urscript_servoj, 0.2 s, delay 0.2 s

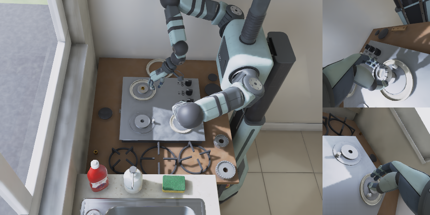R joints 108 11 59 128 66 38 15, 406 -39 165, 0 1 -100, 98 18 0, 14, tips 12 26 105, 20 52 105, 5 53 106, -8 34 55. L joints 110 34 28 131 6 -1 -120, 274 96 109, -1 0 -100, 26 97 0, 47, tips 12 -10 104, 20 -70 105, 5 -70 105, -8 -36 47. Torso joints 824. Base. Camera 497 981 1429, -7 -58 -81, -100 3 6
servoj([1.8849, 0.1848, 1.0300, 2.2328, 1.1551, 0.6638, 0.2596]) # right
rq_move(210) # right
set_thumb([0.012, 0.026, 0.105]) # right
set_index([0.020, 0.052, 0.105]) # right
set_middle([0.005, 0.053, 0.106]) # right
set_ring([-0.008, 0.034, 0.055]) # right
servoj([1.9171, 0.5956, 0.4805, 2.2937, 0.1081, -0.0211, -2.0894]) # left
rq_move(107) # left
set_thumb([0.012, -0.010, 0.104]) # left
set_index([0.020, -0.070, 0.105]) # left
set_middle([0.005, -0.070, 0.105]) # left
set_ring([-0.008, -0.036, 0.047]) # left
set_torso([0.824])
set_base([0.000, 0.000, 0.0000])

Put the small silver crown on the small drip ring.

rq_move(209) # right
set_middle([0.005, 0.054, 0.106]) # right
servoj([1.8869, 0.5998, 0.4662, 2.2678, 0.0950, -0.0232, -2.1216]) # left
rq_move(154) # left
set_thumb([0.014, -0.033, 0.100]) # left
set_index([0.019, -0.057, 0.104]) # left
set_middle([0.005, -0.059, 0.103]) # left
set_base([0.000, 0.000, 0.0002])
